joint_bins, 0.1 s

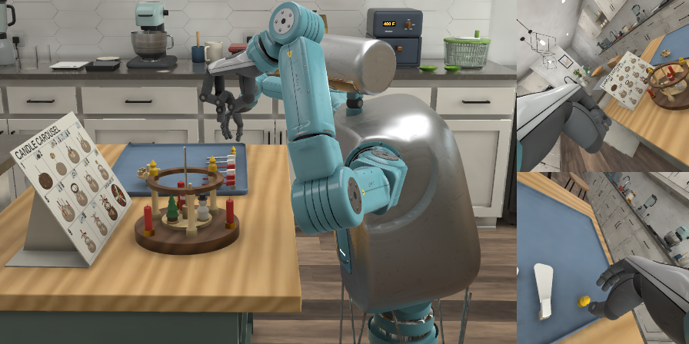R joints 108 92 -84 68 73 -62 23, 466 -747 77, 0 0 -100, 71 -71 0, 33, tips 15 23 124, 24 71 125, 7 71 125. L joints 119 68 -31 111 102 -105 25, 420 316 381, 23 -11 -97, -87 41 -26, 0, tips 21 -44 80, 17 -47 124, 6 -43 74. Torso joints 145. Base. Camera 327 1444 626, 2 -96 -30, -100 -2 0

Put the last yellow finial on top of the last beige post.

128 128 128 128 128 129 128 87 128 128 128 128 128 128 128 128 128 128 128 128 128 128 128 128 0 128 128 128 128 128 128 128 128 128 128 128 128 128
